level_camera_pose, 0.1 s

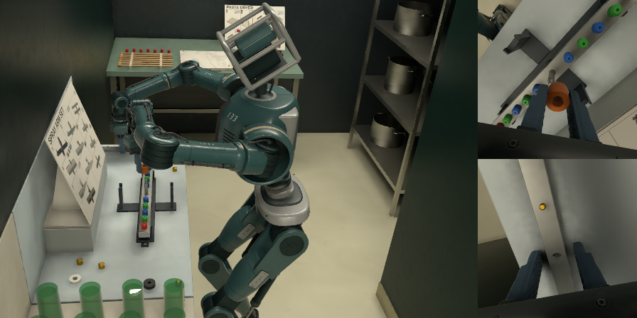R -410 1028 1819, 2 100 0, 12 0 -99, 40. L -255 872 1419, 1 100 -1, -80 1 -61, 25. Base. Camera 1043, 3 50 87, 100 -6 0
R398757705502600500512500401040 L436718605501600499420501439025 B500500500

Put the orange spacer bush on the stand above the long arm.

L436718607501600500420501439000
